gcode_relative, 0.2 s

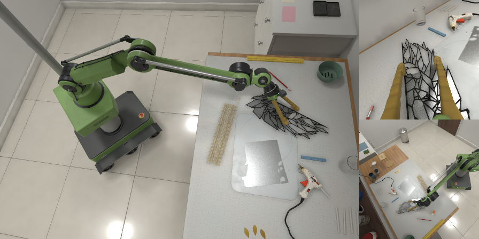R 816 -884 51, 18 -78 -60, -98 -21 -1, 82. Camera 197 -999 1135, 15 38 -91, 80 -59 -11

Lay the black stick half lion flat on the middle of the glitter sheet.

G91 G1 X17.0 Y-27.6 Z-3.3 A-3.0 B-0.6 C1.3 S82.0
